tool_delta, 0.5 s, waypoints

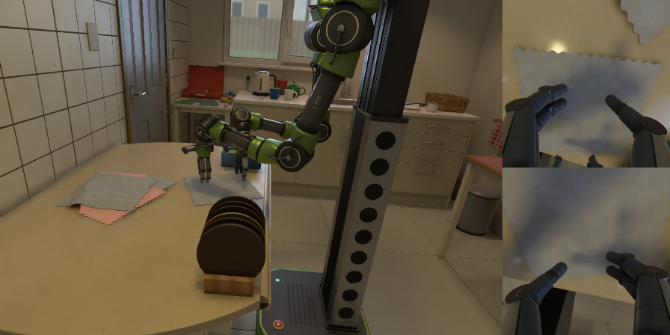R -9 506 1217, -1 100 -2, -28 1 96, 57, tips 0 -37 146, 12 36 146, -12 37 146. L -167 501 1167, 0 100 1, -36 -1 93, 56, tips 0 37 146, 12 -36 147, -12 -36 147. Base. Camera 1342, 2 36 93, 100 -6 0

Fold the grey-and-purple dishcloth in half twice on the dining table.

R501509499498498493501t500500500i500500500m500500500 L494503503501500501501t500500500i500500500m500500500 B500500500
